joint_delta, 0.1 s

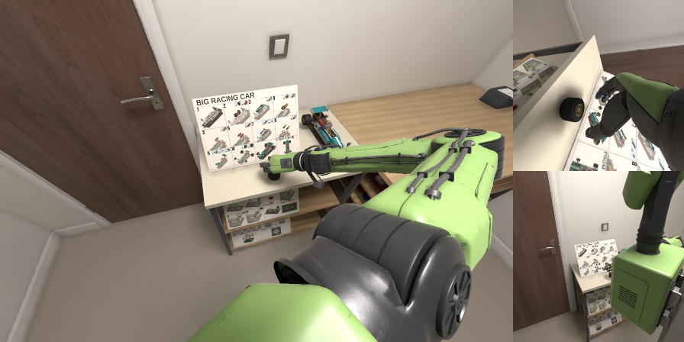R joints -38 80 111 -7 11, 443 -401 81, 61 -35 -71, 49 87 0, 66, tips 15 6 124, 24 87 126, 7 87 125, -10 40 66. Torso joints 711. Base. Head -38 52. Camera 109 -47 659, 48 -38 -79, -61 -79 0

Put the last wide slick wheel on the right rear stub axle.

R499500501500500501t500500500i500501500m500500500r500500499 T497 B500500500
